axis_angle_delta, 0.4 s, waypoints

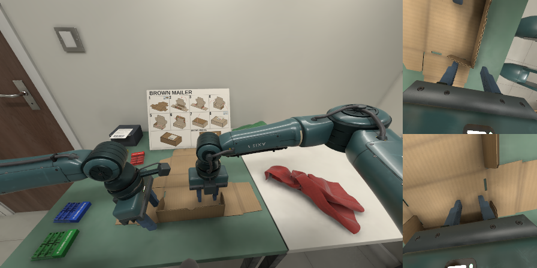R 388 -46 15, 1 0 -100, 3 -100 0, 39. L 328 110 44, 1 -24 -97, -100 -4 0, 52. Base. Camera 117 -7 428, 85 -6 -52, -8 -100 0

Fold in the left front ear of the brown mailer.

right position: 0.0 0.0 -1.2; rotation: -0.38 0.72 0.58 0.3; gripper: 4.0
left position: 0.1 -4.1 -0.1; rotation: -1.00 -0.08 0.00 5.8; gripper: 0.7
base: 0.0 0.0 0.0
